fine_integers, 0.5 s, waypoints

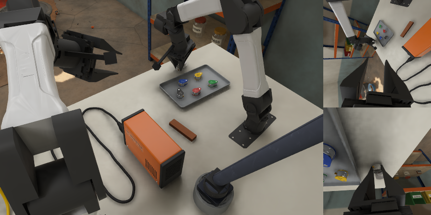R 449 -330 14, 5 -42 -91, 99 16 -2, 23. L 310 55 296, 11 -82 -56, -25 52 -81, 44. Camera -106 310 649, 49 -49 -72, -68 -73 3
44861,-33024,1419,18107,21295,-4203,2286,31040,5541,29649,4338,-27245,14618,4400

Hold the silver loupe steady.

42645,-30514,7649,12327,24147,-1772,1882,31027,5557,29632,4349,-27254,14616,4400
